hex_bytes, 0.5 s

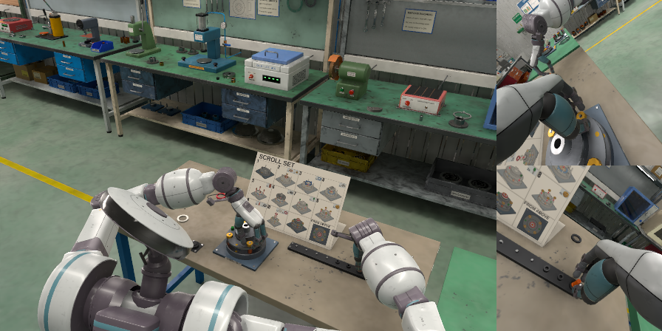R 404 1046 1120, 0 100 0, 51 0 86, 15, tips 21 40 152, 33 76 154, 9 76 154. L 5 1013 1205, 0 100 0, -87 0 49, 20, tips 31 -38 152, 34 -81 155, 8 -75 154. Base. Camera 1104, 0 50 87, 100 0 0

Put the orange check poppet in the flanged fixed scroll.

800800800800800800DD68028198038068068067FF7F08048168586748018017E4C477988098077FD8138008077DE80E800800800
